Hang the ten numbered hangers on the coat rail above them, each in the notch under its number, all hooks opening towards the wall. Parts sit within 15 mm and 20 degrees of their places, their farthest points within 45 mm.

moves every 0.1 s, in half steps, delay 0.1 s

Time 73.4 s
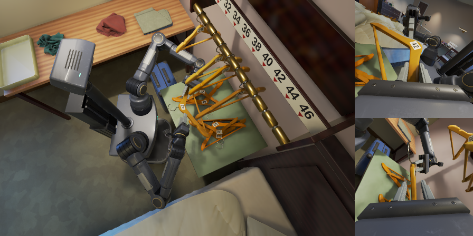C572 R499734327515532594547414522037e466759213 L501743361459522412414460530027e459720454

R498506516500502500500
R500512530
R502516543500502498500
R504518545500502498462
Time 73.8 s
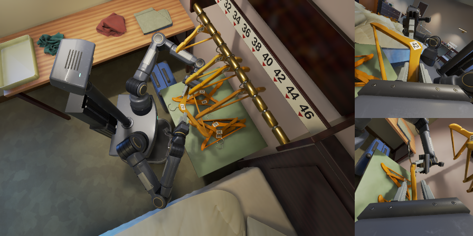C572 R500736330515532594547414521037e467758213 L501743361459522412414460530027e459721454

R504514541
R504510531500502500500
R501504518
R499502508
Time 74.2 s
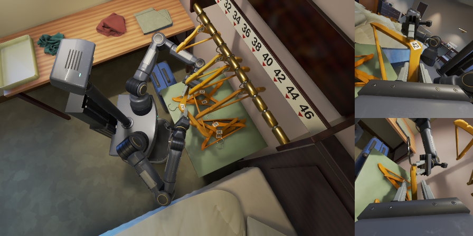C572 R501739339517532593547414521037e472756217 L501743361459522412414460530027e459721454

hold
hold
hold
hold
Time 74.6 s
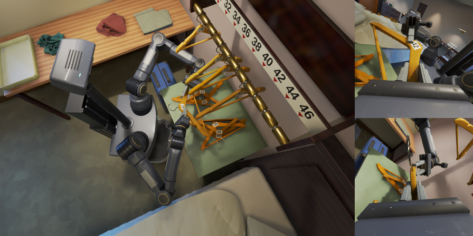C572 R501739340517531593547414520013e473756217 L501743361459522411414460530027e459721454

hold
hold
L498498498500500498523
hold
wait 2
